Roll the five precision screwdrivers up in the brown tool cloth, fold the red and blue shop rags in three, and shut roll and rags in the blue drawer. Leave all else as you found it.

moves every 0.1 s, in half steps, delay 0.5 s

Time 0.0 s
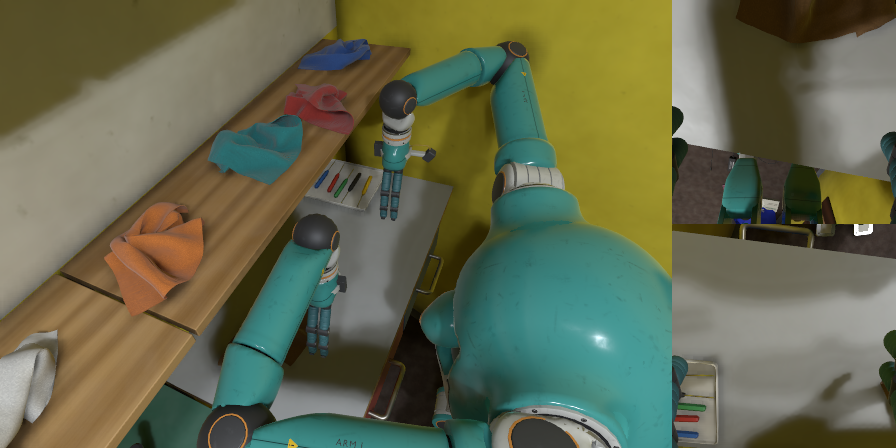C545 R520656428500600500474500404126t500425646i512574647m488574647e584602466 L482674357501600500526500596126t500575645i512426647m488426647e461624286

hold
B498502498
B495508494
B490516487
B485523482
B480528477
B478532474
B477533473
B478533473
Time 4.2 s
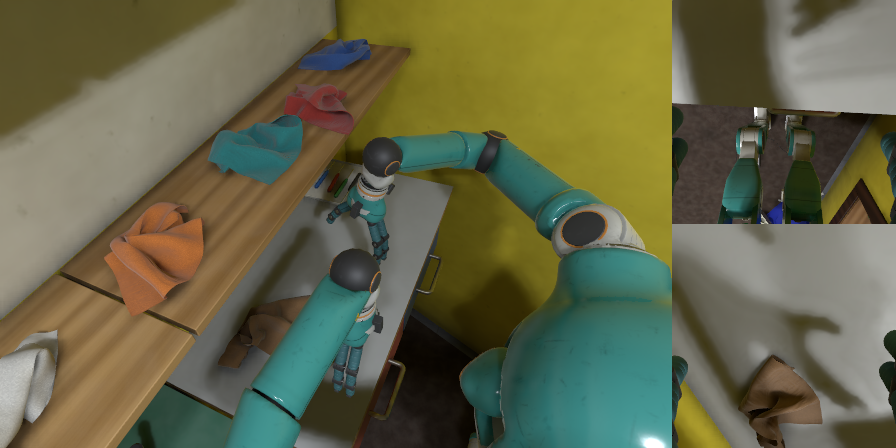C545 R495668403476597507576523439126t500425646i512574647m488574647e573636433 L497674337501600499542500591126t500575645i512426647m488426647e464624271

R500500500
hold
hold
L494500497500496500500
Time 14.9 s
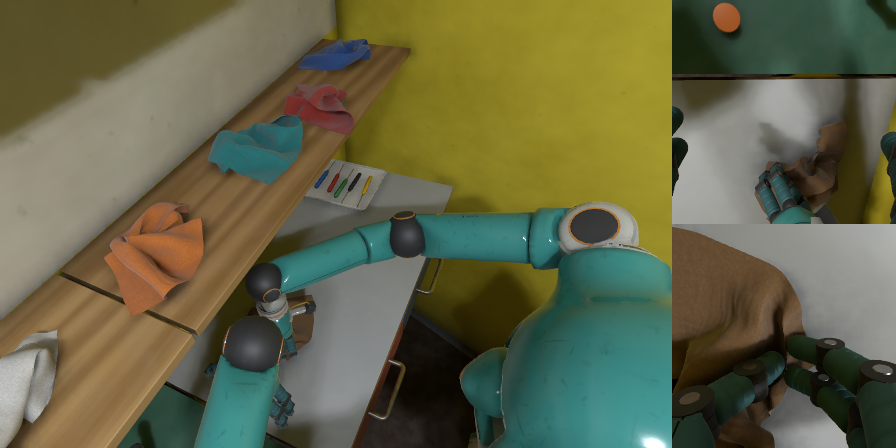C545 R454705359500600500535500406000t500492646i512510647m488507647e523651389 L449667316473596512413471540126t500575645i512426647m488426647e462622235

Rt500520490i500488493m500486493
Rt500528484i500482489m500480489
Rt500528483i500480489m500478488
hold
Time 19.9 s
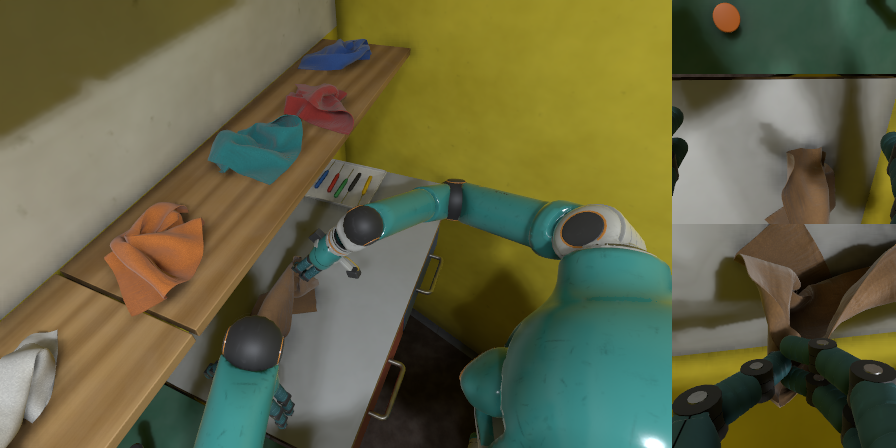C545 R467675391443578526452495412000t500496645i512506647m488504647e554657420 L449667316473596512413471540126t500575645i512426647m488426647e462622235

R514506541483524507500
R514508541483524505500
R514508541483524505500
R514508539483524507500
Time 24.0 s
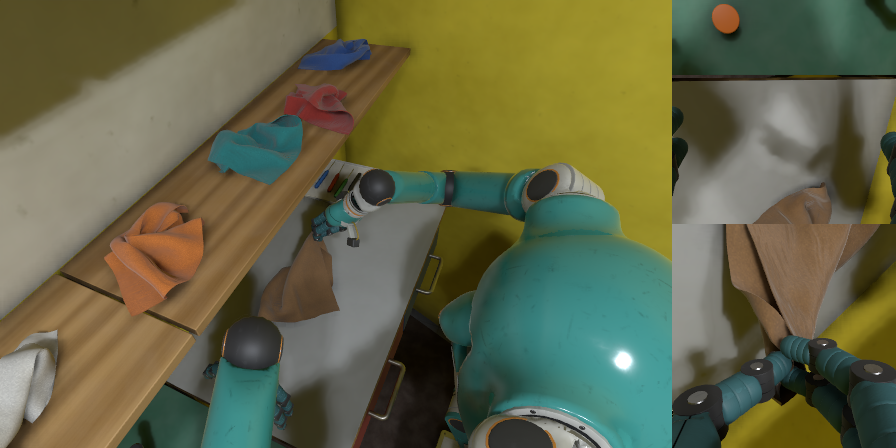C545 R476677417445580525419457459000t500496645i512506647m488504647e556670444 L448667316473596512413470540126t500575645i512426647m488426647e470617234

R502500486 L502500488 B503495500
R499500492 L501500492 B502496500
R501500496 L501500494 B502498500
hold
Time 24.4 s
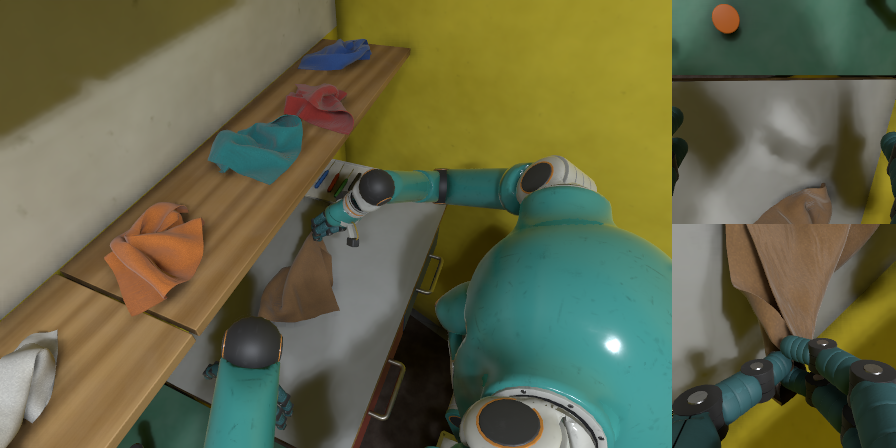C545 R476677417445580525419457459000t500496645i512506647m488504647e553671447 L449668316473596512413471540126t500575645i512426647m488426647e473615234

hold
hold
hold
R500500500
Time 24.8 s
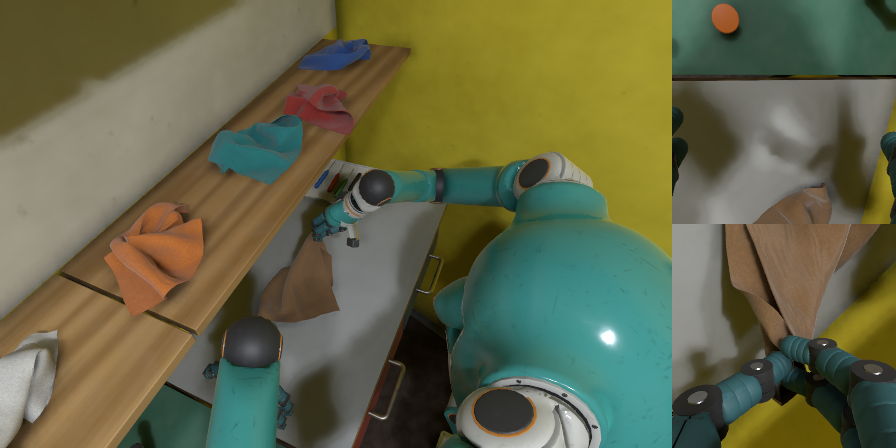C545 R476677417445580525419457459000t500496645i512506647m488504647e551671448 L448667316473596512413471540126t500575645i512426647m488426647e475614235

hold
hold
hold
L505504509t500492500i500508500m500508500
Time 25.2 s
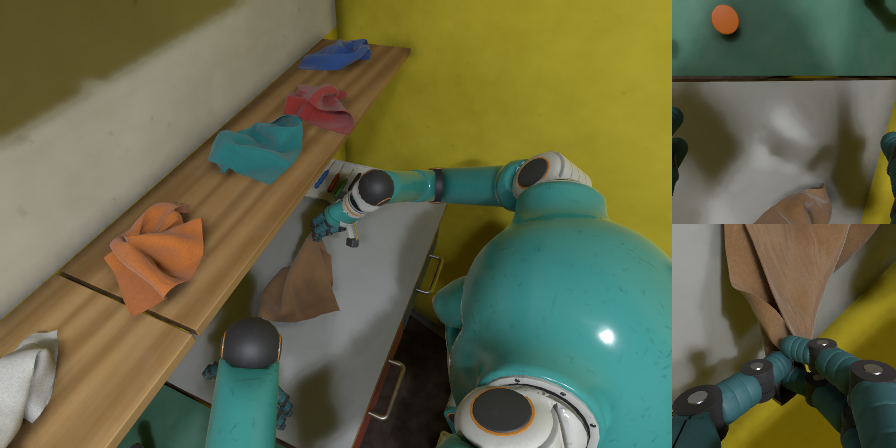C545 R476677417445580525419457459000t500496645i512506647m488504647e551671449 L448667316473596512413471540126t500575645i512426647m488426647e475614235

L509510520t500488500i500512500m500512500
L513516532t500489500i500511500m500511500
L516518539t500491500i500511500m500511500
L517520543t500493500i500511500m500511500
L517520543t500494500i500511500m500511500
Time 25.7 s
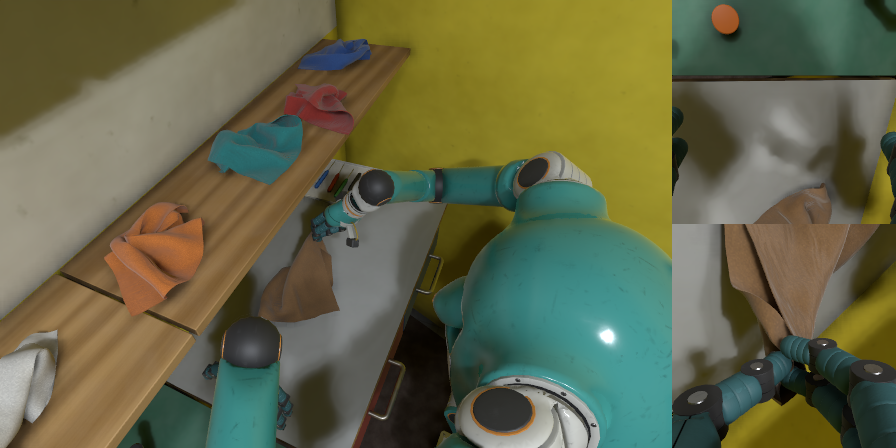C545 R476677417445580525419457459000t500496645i512506647m488504647e551671449 L448667316473596512413471540126t500575646i512426647m488426647e475614235

L518522541t500494500i500511500m500511500
L520522542t500494500i500511500m500511500
L517520543t500493500i500511500m500511500
L517520543t500492500i500511500m500511500
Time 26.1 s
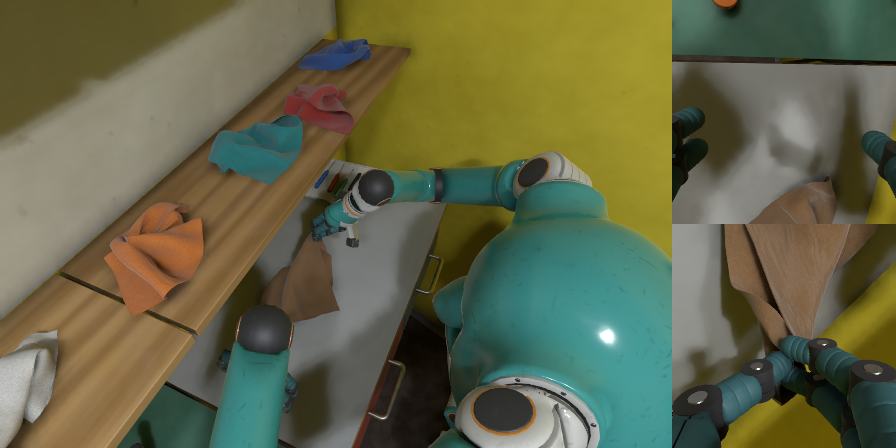C545 R476677417445580525419457459000t500496645i512506647m488504647e550671449 L451671323473596512413471540102t500560646i512442647m488442647e470617240

L517520543t500491500i500512500m500512500
L520522542t500491500i500512500m500512500
L520522542t500491500i500512500m500512500
L518520541t500490500i500506500m500506500e489514547
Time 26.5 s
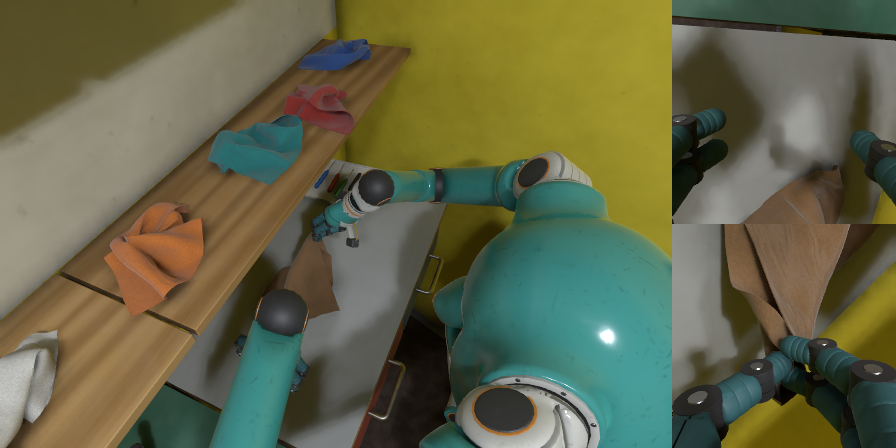C545 R476677417445580525419457459000t500496645i512506647m488504647e550671449 L455676332473596512413471540081t500553646i512455647m488455647e464623250

L515518543499500496500t500489500i500506500m500506500
L515516545497500493500t500488500
L515518543495500491500t500497499i500504499m500504499
L515518545496500489500t500490497i500509498m500509498
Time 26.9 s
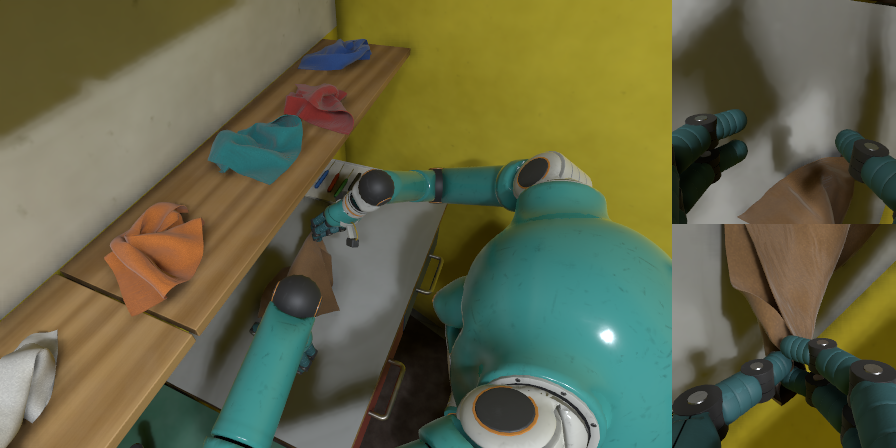C545 R476677417445580525419457459000t500496645i512506647m488504647e550671449 L459680341473596512413471540056t500542646i512469647m488469647e460628260

L515518545496500489500t500497499i500502499m500502499
L515518543496500489500t500490498i500505499m500505499
L515516545496500489500t500499501i500496501m500496501
L515516545495500491500
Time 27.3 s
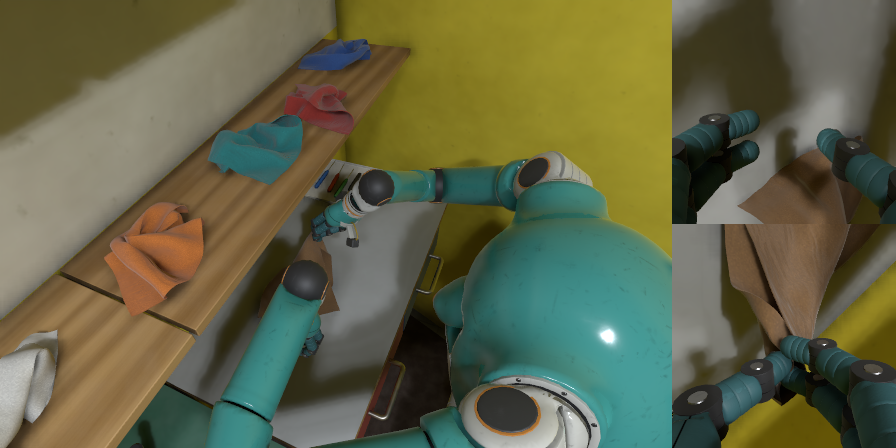C545 R476678417445580525419457459000t500496645i512506647m488504647e551671449 L463684350476597510412474540036t500529646i512476647m488476647e458631271

L517518545495500491500
L515518545498500489500
L515518545498500489500
L515516545496500489500
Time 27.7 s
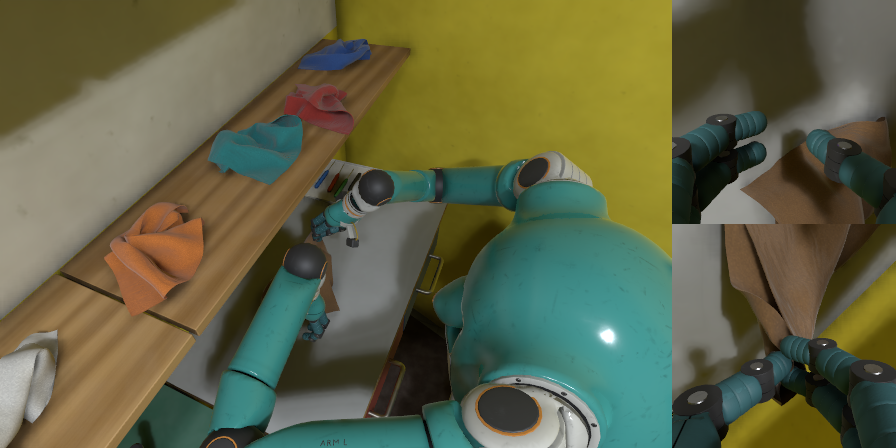C545 R476677417445580525419457459000t500496645i512506647m488504647e551671449 L466688360484599507410483541024t500522644i512481646m488481646e457634282

L515514545495500491500
L515512547
L517512547499500496500
L515512543499500496500
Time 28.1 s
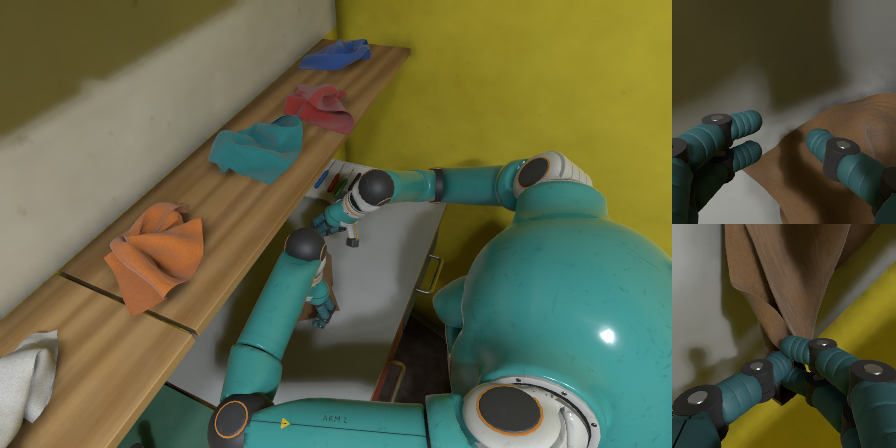C545 R476677417445580525419457459000t500496645i512506647m488504647e551671449 L469692370492600504409491541029t500524645i512477647m488477647e458637293

L513510534499500496500
L508506526
L504502513
hold
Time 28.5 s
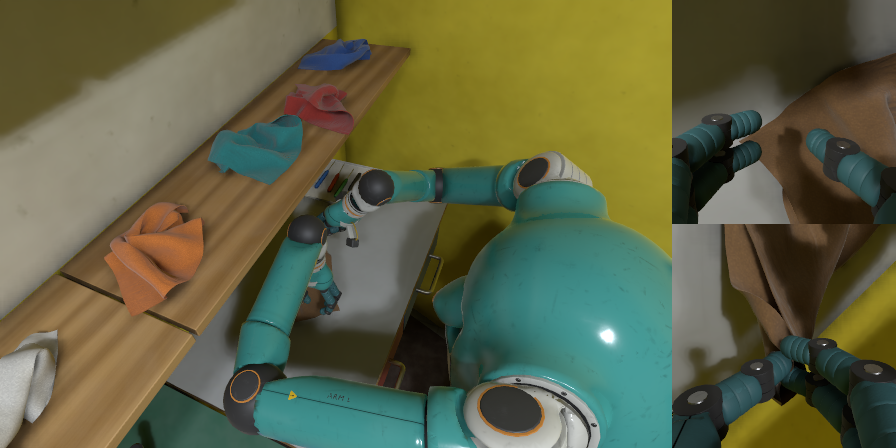C545 R476677417445580525419457459000t500496645i512506647m488504647e551671449 L473695379497600501409497541029t500524645i512477647m488477647e461639304

hold
L500506500
L498512502
L498516502
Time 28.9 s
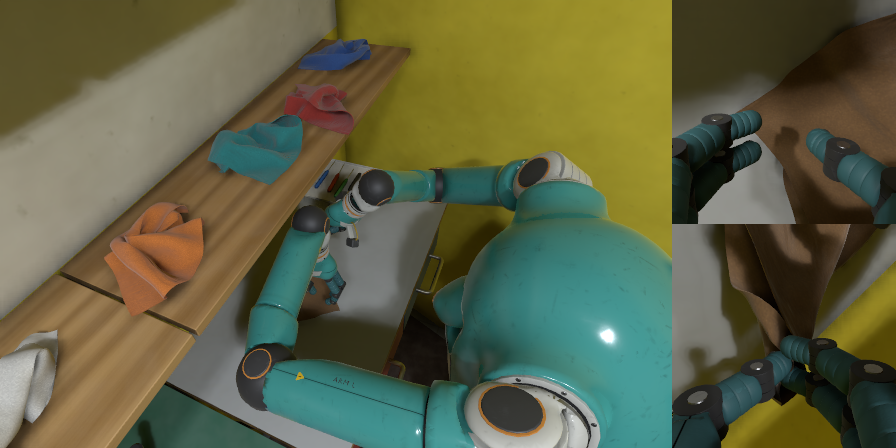C545 R476677417445580525419457459000t500496645i512506647m488504647e551671449 L475696386500600500409500541029t500524645i512477647m488477647e463640312

L498518502
L497522504
L499522504
L500522502
L500520500
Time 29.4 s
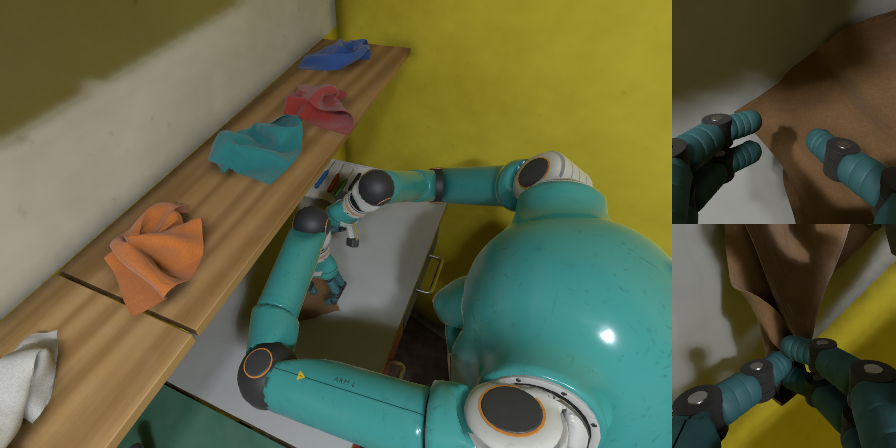C545 R476677417445580525419457459000t500496645i512506647m488504647e551671449 L475698386500600500409500541029t500524645i512477647m488477647e464641313

L500516500
L500512500
hold
hold
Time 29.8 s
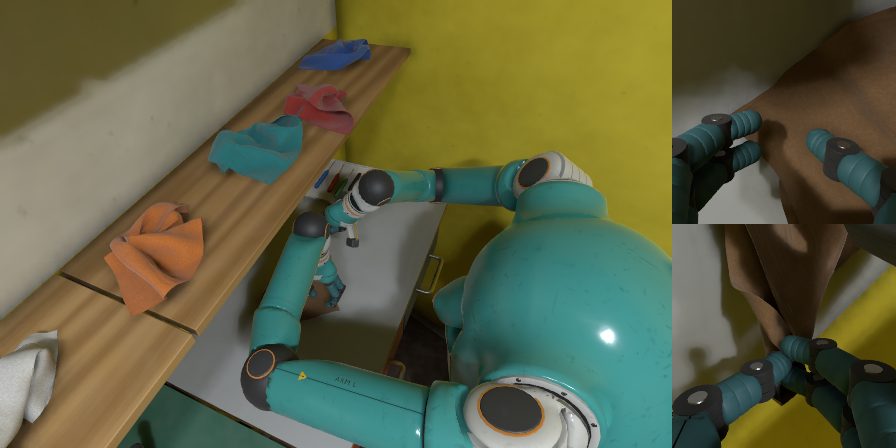C545 R476677417445580525419457459000t500496645i512506647m488504647e551671449 L475702387500600500409500541029t500524645i512477647m488477647e464643313

hold
hold
Lt500496500i500504500m500504500
Li500505500m500505500
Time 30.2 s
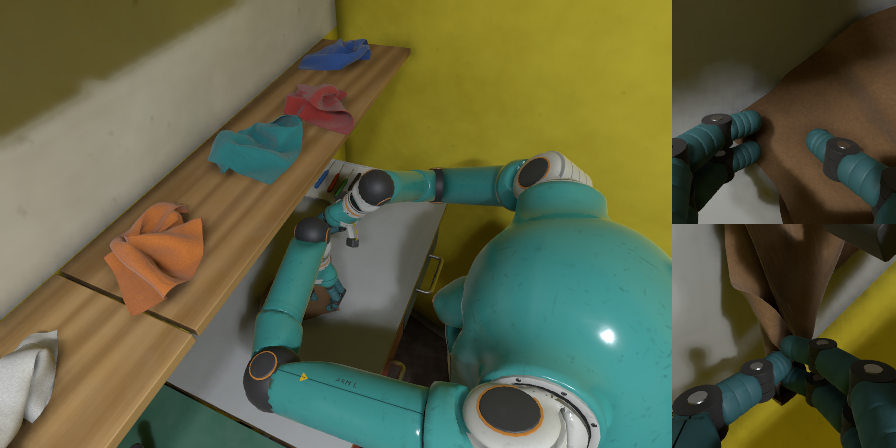C545 R476677417445580525419457459000t500496645i512506647m488504647e551671449 L475706387500600500409500541029t500524645i512477647m488477647e465645313

Lt500495500
Lt500495500i500505500m500505500
Li500505500m500505500
Lt500495500m500505500
Lt500495500i500505500m500505500
Lt500495500i500504500m500505500
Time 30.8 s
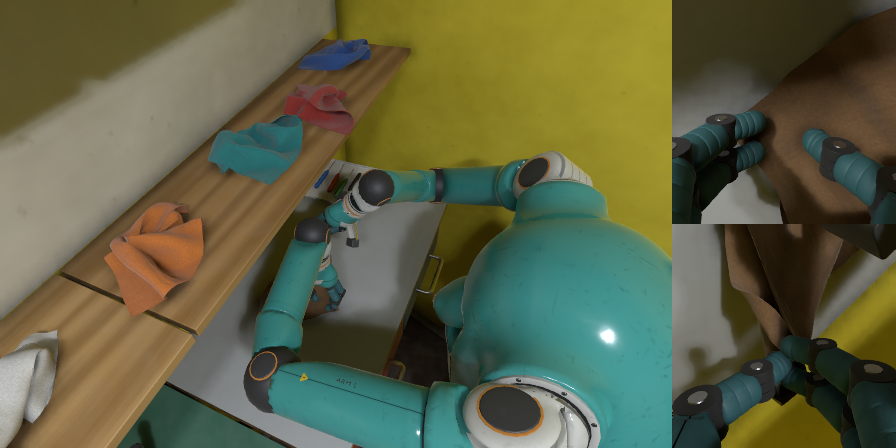C545 R476677417445580525419457459000t500496645i512506647m488504647e551671449 L475706387500600500409500541023t500520645i512481646m488481646e465645313

Lt500495500i500505500m500505500
Lt500495500i500505500m500505500
Lt500495500i500505500m500505500
L500502500t500495500i500505500m500505500
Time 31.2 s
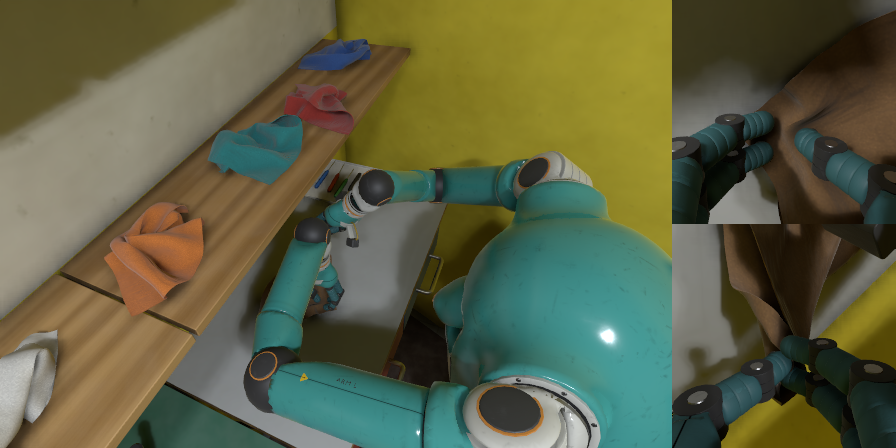C545 R476677417445580525419457459000t500496645i512506647m488504647e551671449 L475706387500600500409500541012t500515645i512486646m488486646e465645313

Lt500495500i500505500m500505500
Lt500494500i500505500m500505500
Lt500495500i500506500m500505500
Lt500494497i500504498m500505498
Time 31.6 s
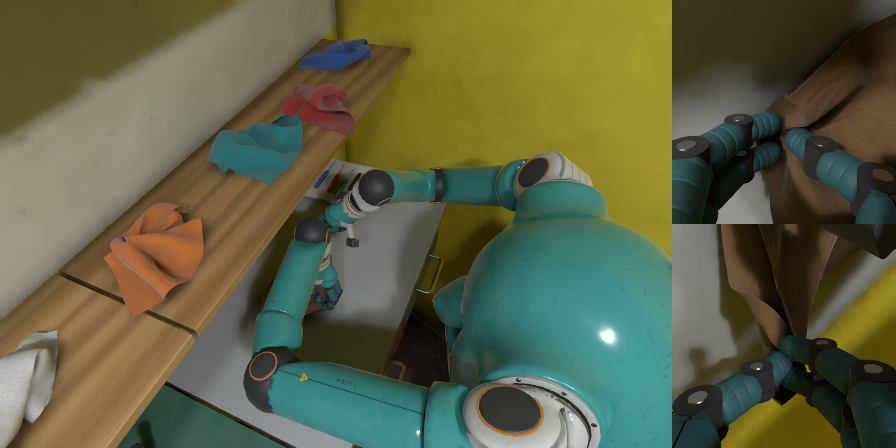C545 R476677417445580525419457459000t500496645i512506647m488504647e551671449 L475706387500600500409500541001t500509646i512491647m488492647e465645313

Lt500484492i500512495m500513494
Lt500476485i500518490m500520489
Lt500476485i500519490m500520489
hold
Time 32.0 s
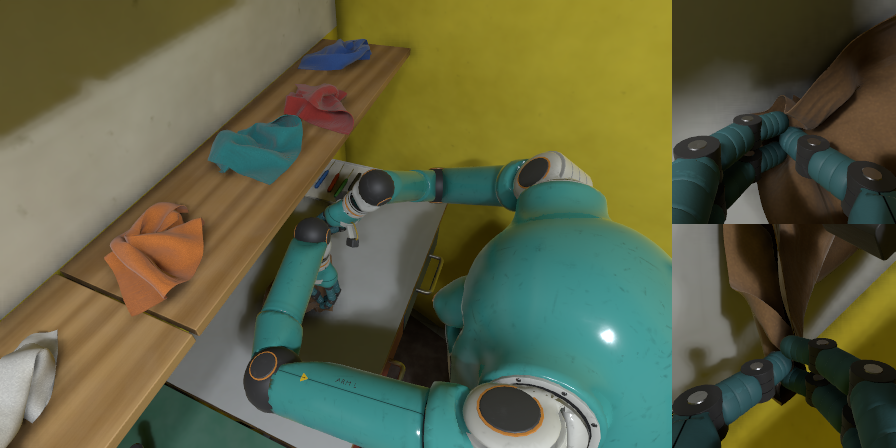C545 R476677417445580525419457459000t500496645i512506647m488504647e551671449 L475705387499600500409499541000t500505646i512496647m488495648e465645313

hold
hold
L500502500
hold
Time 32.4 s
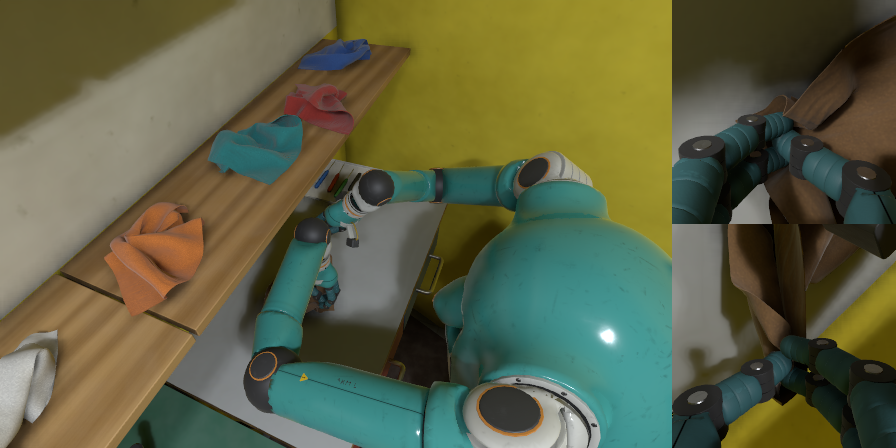C545 R476678417445580525419457459000t500496645i512506647m488504647e551671449 L475706387500600500409500541000t500500644i512498646m488501645e465645313

hold
R499496496502500502500 L498494498503500505500
R495490491503500507500e495486507 L497484493506500513500
R494482487502500511500e492480511 L494472489509500522500
R496480487504500513500e493482509 L492464485512500526500
R498482488506500513500e493490503 L492462485514500527500
R498482489506500513500 L492460485514500527500
R496482489506500513500 L490460484512500528500
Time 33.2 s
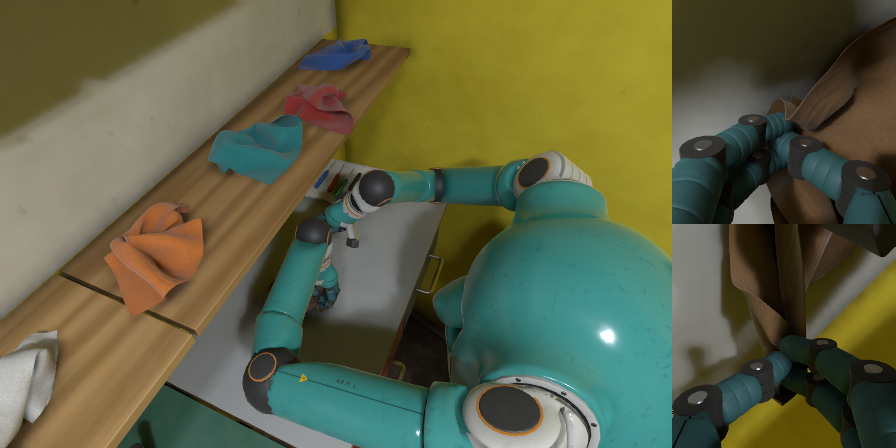C545 R475677417444579526420457459000t500496645i512506647m488504647e550671448 L475705387497600502409497541000t500500644i512499646m488502645e464645313

R495484491506500513500 L488462484512500526500
R499490494 L492476489507500517500t500506502i500497501m500494502
R500498498501500504500
R500500500
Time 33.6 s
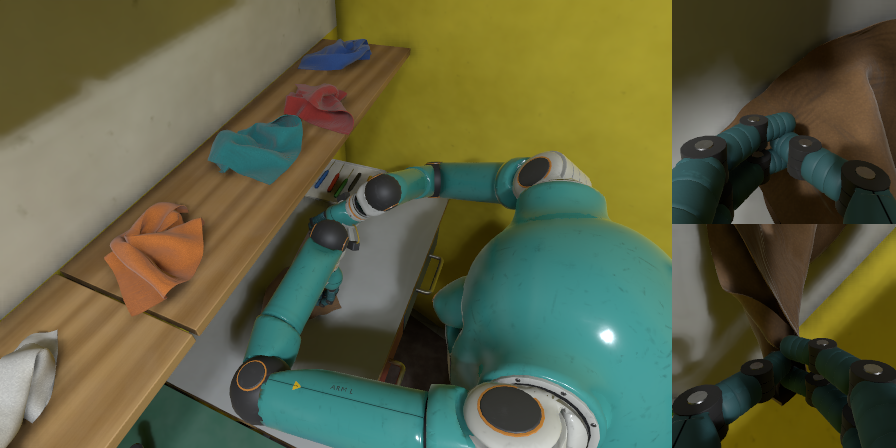C545 R474673414437572529424451457000t500496645i512506647m488504647e549668450 L473697384478597510412476540000t500500644i512499646m488502645e462641308

Lt500503501
Li500499500m500496501
Lt500504501
Lm500495501
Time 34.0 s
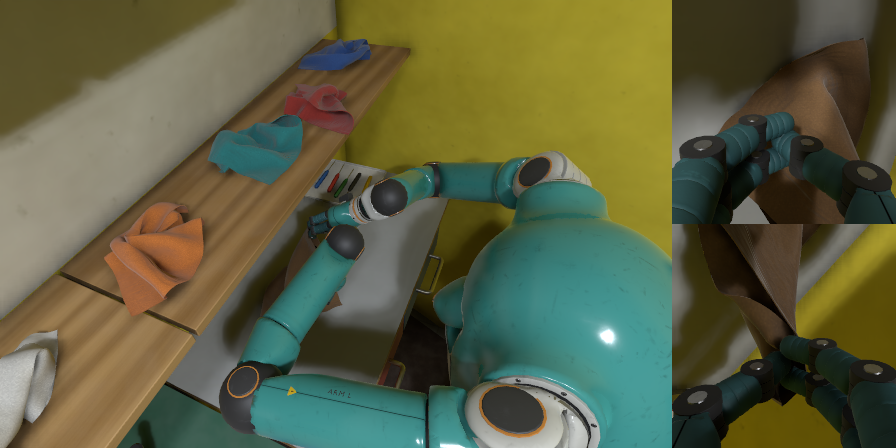C545 R474670412432566531428447455000t500496645i512506647m488504647e548667450 L470691381463592517417460538000t500502645i512497647m488500646e460637304

Lt500504500m500496501
Lt500503500
Lt500502500i500500499
Li500501499m500497501
R500502502 L500500500500500498500t500504501i500498500m500494502
R501506506498500498500 L502500502499500496500t500515502i500488502m500484503
R504512513499500496500 L502502502495500491500t500525502i500481501m500471503
R508516515497500493500 L505502505494500489500t500526501i500478500m500471501
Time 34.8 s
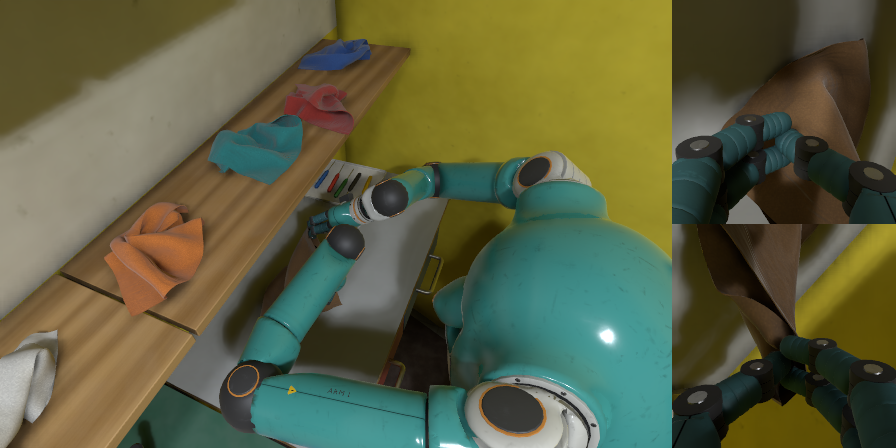C545 R474670412431566531428447455000t500496645i512506647m488504647e548668450 L470691381464592517417460538000t500503643i512497646m488499645e460637304

R509520518497500493500 L505502507494500487500t500518500i500480500
R509520518497500493500 L505502507494500485500i500487500m500491499
R509520520497500493500 L505502505492500485500t500503500m500497500
R509520520497500493500 L505502505492500487500i500498500
R509520520497500493500 L507502505494500487500m500501500
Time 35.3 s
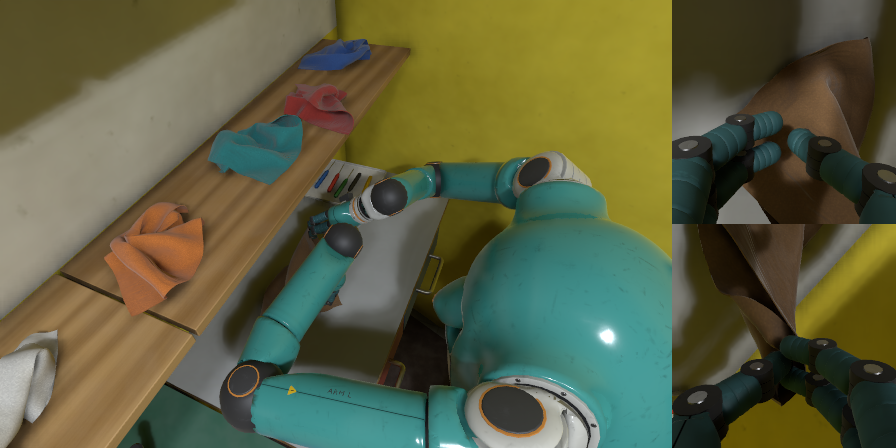C545 R474671414432567531428447455000t500496645i512506647m488504647e550668451 L471691381467593515415463539013t500516645i512488647m488486647e460637304

R509520518497500493500 L507502505494500485500
R507518517497500493500 L505504505494500485500t500499500
R507520519497502491500 L505504507494500485500m500501500
R509520520495502491500 L505508509494500487500
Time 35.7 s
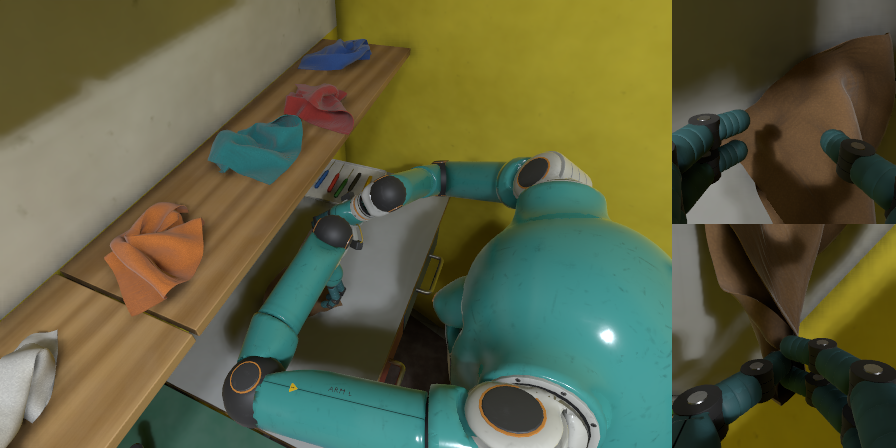C545 R476675418436571529425450456000t500496645i512506647m488504647e554669453 L472692382477597511412474540048t500533645i512469647m488467647e461637306

R509518518497500493500 L504512511492500487500
R508518515497500495500 L504516511494500487500
R506514513497500495500 L505512509496500489500
R503508509 L501508504
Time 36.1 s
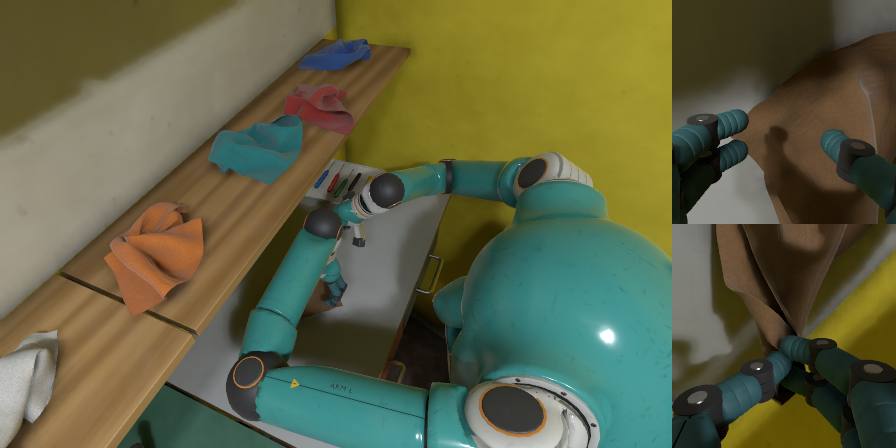C545 R478680422440575527423453457000t500496645i512506647m488504647e559669455 L474692384487599506410486541048t500533645i512469647m488468647e461638308

L500502502498500498500
hold
L500500500
hold
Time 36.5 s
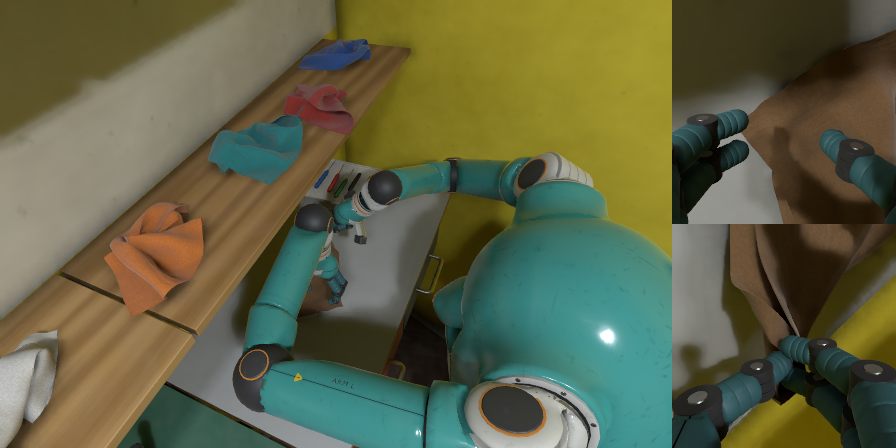C545 R480684425444579526420456459000t500496645i512506647m488504647e563670456 L475694386497600501409497542047t500533645i512469647m488468647e463639312

hold
L497504504
L496510510
L494516513
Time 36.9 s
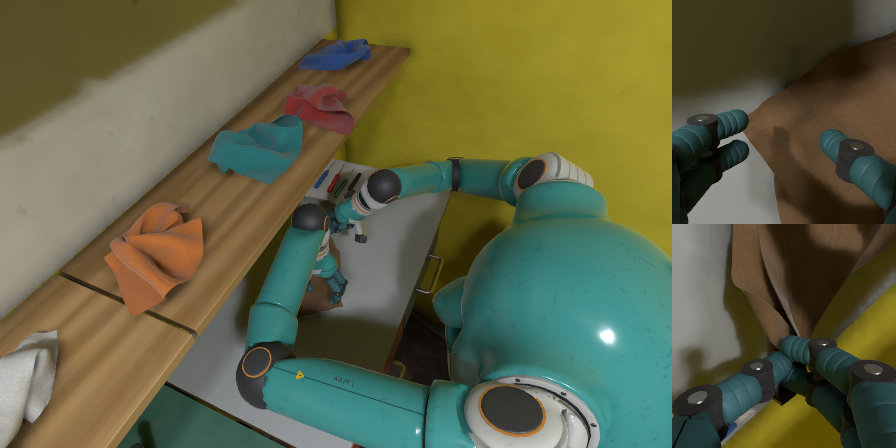C545 R480685426445579525420457459000t500496645i512506647m488504647e564670457 L475695386500600500409500541047t500533645i512469647m488468647e463640313

L493520517498500498500
L493522517
L496522515
L496524510
L497526504
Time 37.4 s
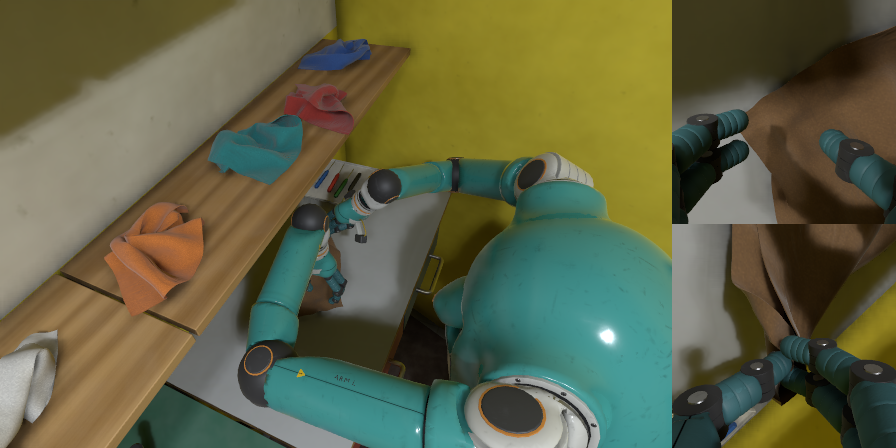C545 R480685426445579525420457459000t500496645i512506647m488504647e564670457 L475697387500600500409500541047t500533645i512469647m488468647e464640313

L498522500500500500500
L500516500
hold
L500502500
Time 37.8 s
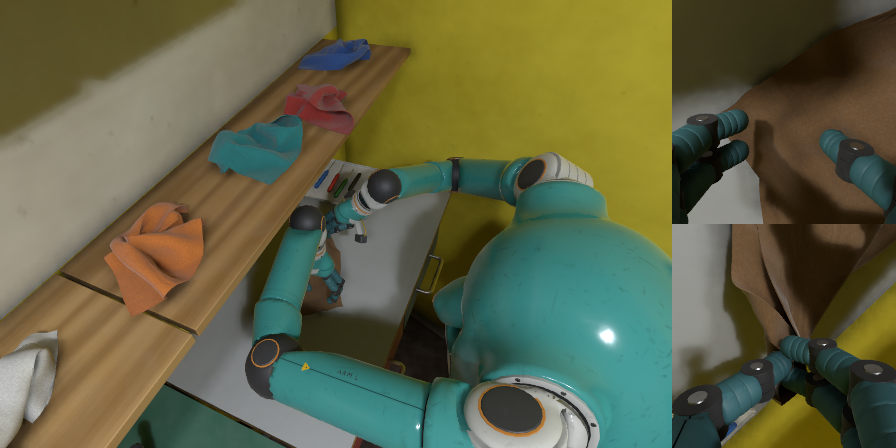C545 R480685426445579525420457459000t500496645i512506647m488504647e564670456 L474702391501600499409502541047t500533645i512469647m488468647e465642317

hold
L500502500
Lt500496501i500505500m500505500
Lt500489501i500512500m500513500
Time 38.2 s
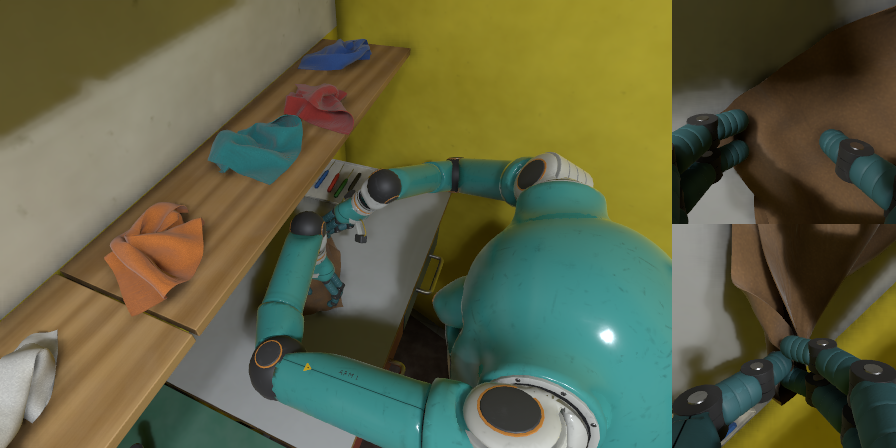C545 R480685426445579525420457459000t500496645i512506647m488504647e564670456 L473706391501600499409502541047t500533645i512469647m488469647e466644317

Lt500488500i500512500
Lt500494500i500504500m500501500
Lt500495499i500504499m500504499
Lt500492497i500506498m500507498
hold
Lt500495499
Lt500497500i500503500
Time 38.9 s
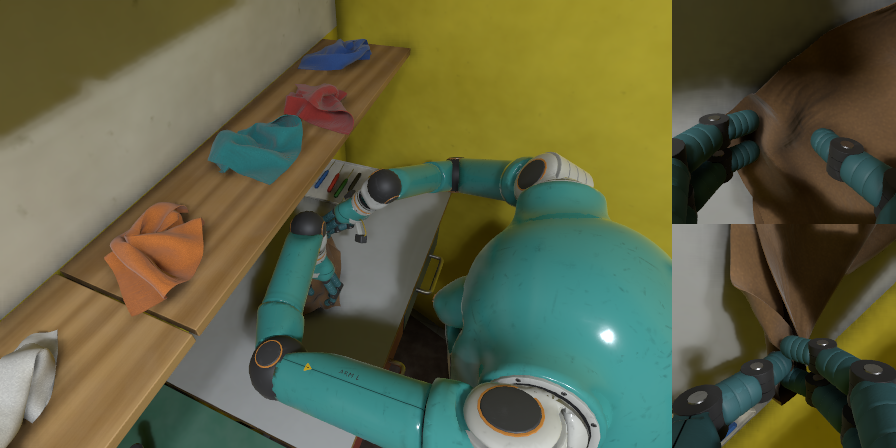C545 R480685426445579525420457459000t500496645i512506647m488504647e564670456 L473705391501600499409501541030t500525646i512478647m488478647e466644317

Lm500502500
Lt500498500i500502500m500502500
Lt500498500i500502500m500503500
Li500502500
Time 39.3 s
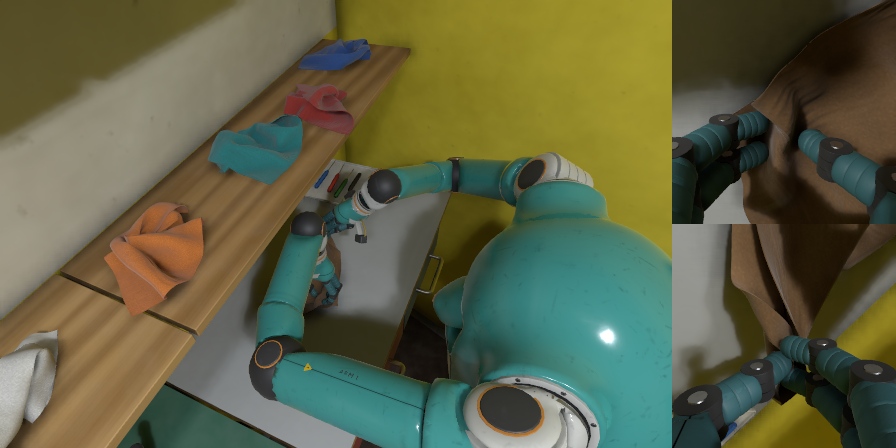C545 R480685426445580525420457459000t500496645i512506647m488504647e564670456 L473706391501600499409501541017t500517644i512483645m488484646e466645317

Li500501500m500501500
hold
Lt500500501
Lt500498500i500502500m500502500
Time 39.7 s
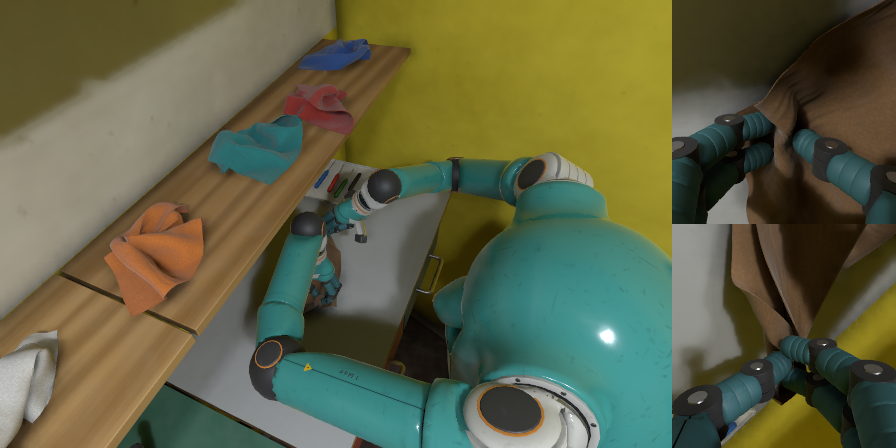C545 R480685426445579525420457459000t500496645i512506647m488504647e564670457 L473706391501600499409502541012t500514644i512486645m488486645e466644317

L500502500
Lt500497499i500503500m500503500
Lt500497499
Lt500497499i500503499m500503499
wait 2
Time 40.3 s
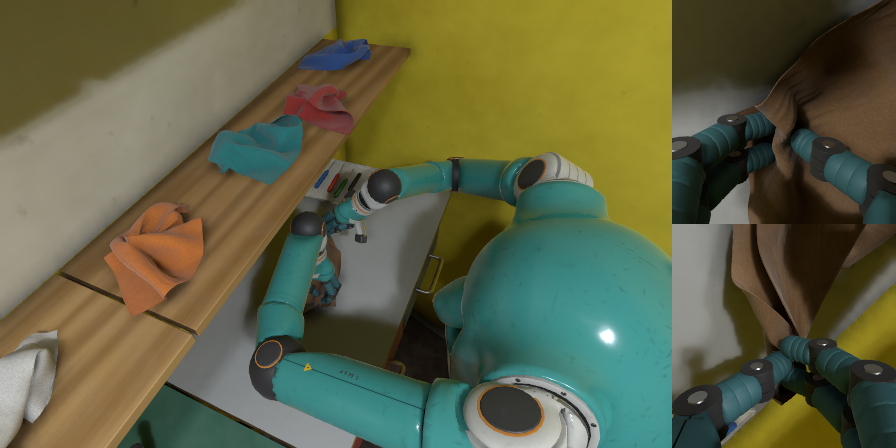C545 R480685426445579525420457459000t500496645i512506647m488504647e564670457 L473706391501600499409502541009t500513644i512487645m488488645e466644317

Lt500498500
Li500502500
hold
L500498500m500502500
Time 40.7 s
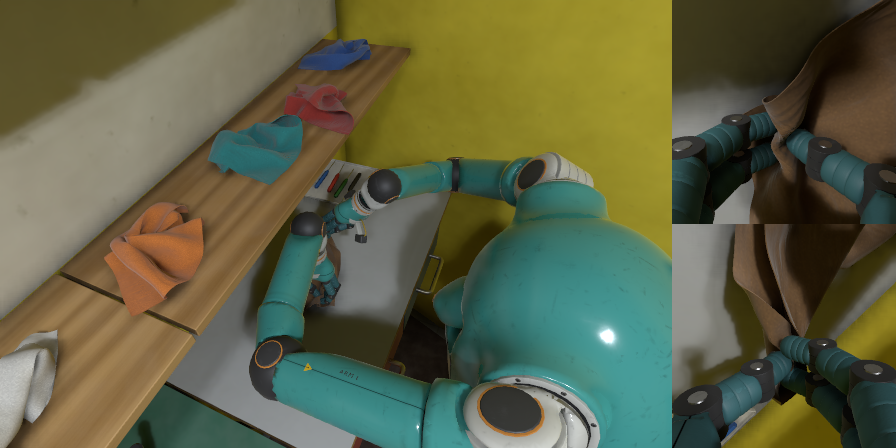C545 R480685426445579525420457459000t500496645i512506647m488504647e564670457 L473706391501600499409502541003t500510643i512490645m488490645e466645317

R499496496 L499490496503500507500
R495490491 L497480491508500513500t500498500i500502500m500503500
R492484485 L496470489511500520500i500502499
R493480483 L496464487510500524500t500498499i500503499
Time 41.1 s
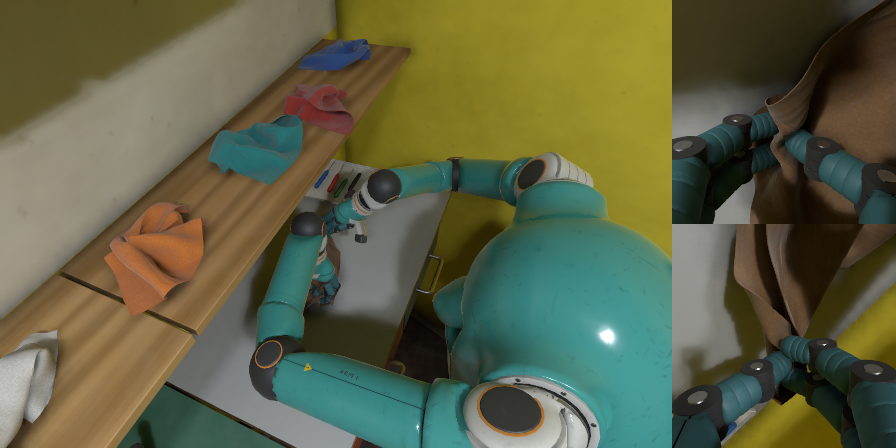C545 R480685426445579525420457459000t500496645i512506647m488504647e564670457 L473706391501600499409502541002t500509644i512491645m488491645e466645317

R493480483 L496462485510500526500t500497499m500502499
R492482485 L496464485510500524500m500502499
R494488489 L498472489509500518500
R495492491 L499482494506500511500i500502500
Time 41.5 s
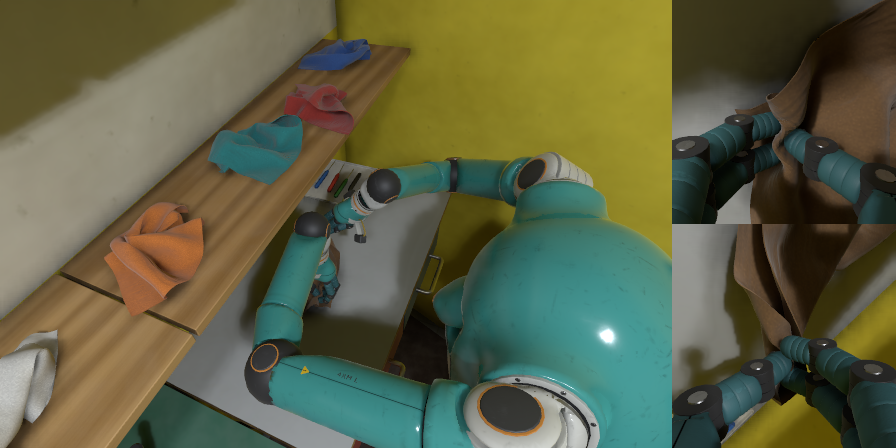C545 R480684425445579525420457459000t500496645i512506647m488504647e562670456 L473703390495600503409494541000t500509644i512491646m488492645e465643315

R497496495 L498492498e496488497
L498496500500500502500
Lm500502499
Li500502499
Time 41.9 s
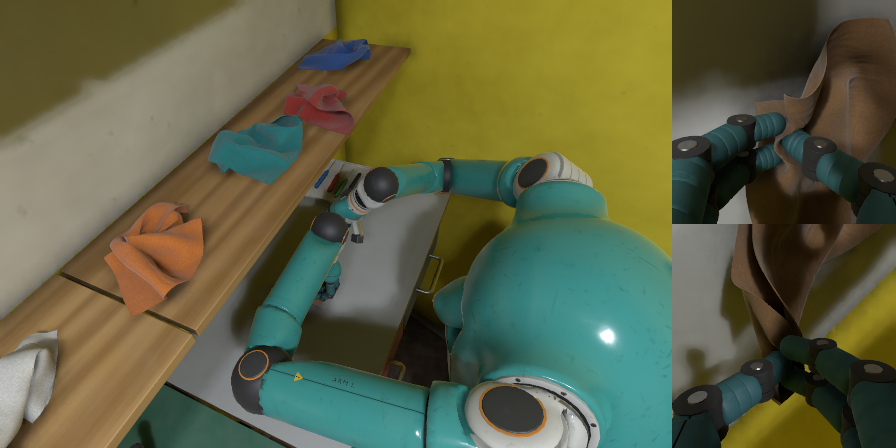C545 R478679422445579525420457459000t500496645i512506647m488504647e557668454 L472695387477597511412475540000t500508644i512493645m488493645e462639310

L502502500
R500498500 L500500500502500502500
R499494496502500502500 L497492495503500507500
R496488489505500509500 L494482489506500511500
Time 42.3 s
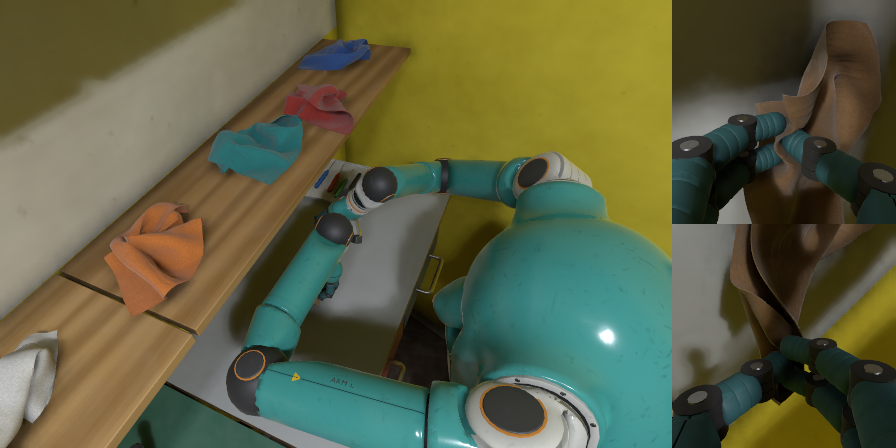C545 R477679421445580525419457459000t500496645i512506647m488504647e555668454 L471693387473596512413471540000t500508644i512493645m488493645e461636309

R495482483506500513500 L489472482509500518500
R493478483506500513500 L487468478511500522500
R493476483506500515500 L487466478510500524500
R493478481508500515500 L487466480510498524500
R493478481508500515500 L487466480510498524500
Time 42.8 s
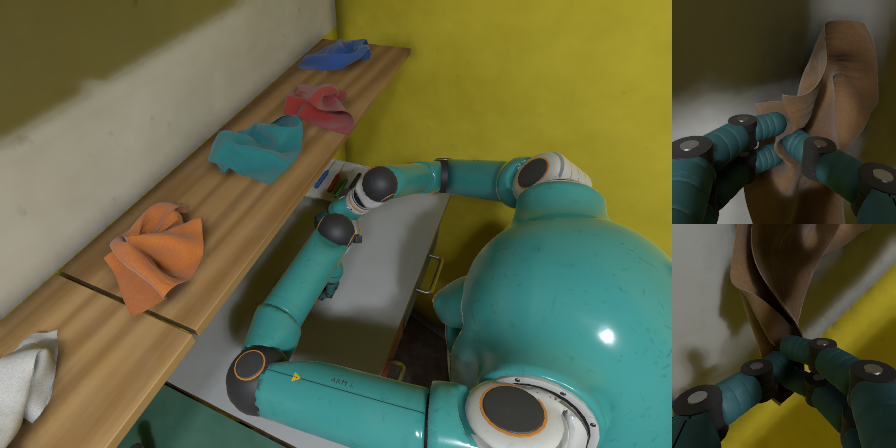C545 R477678421444579525420457459000t500496645i512506647m488504647e555668454 L471693386471595513414468540000t500508644i512493645m488493645e461636309

R491478480508500515500 L487466480510500524500
R491478482506500515500 L485468479510500524500
R491476482506500515500 L485468479510500524500
R488476484506500515500 L487468480510500524500
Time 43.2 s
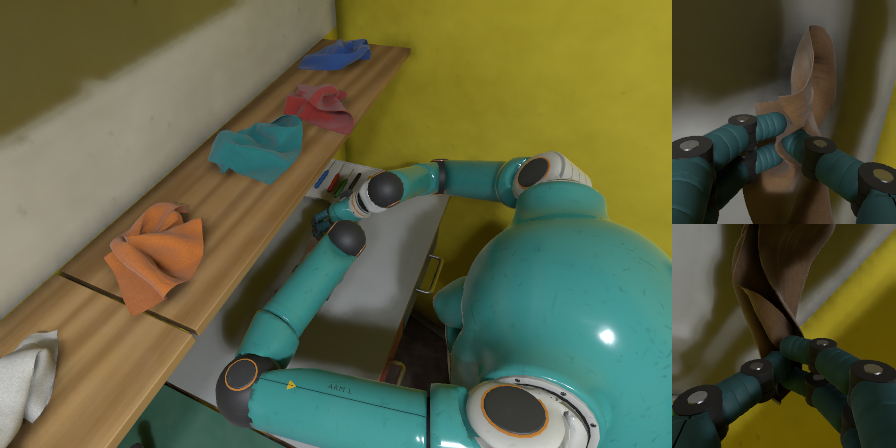C545 R476674417437572529425451457000t500496645i512506647m488504647e552668453 L468686382458588520420453537000t500508644i512493645m488493645e459633304

R486474486508500515500 L485466479510500524500e497476483
R484474485508500513500 L478462482510500524500e497460481
R484474487506500513500 L472458485511500522500e497452479
R482474487506500513500 L470458487509500522500e497462479
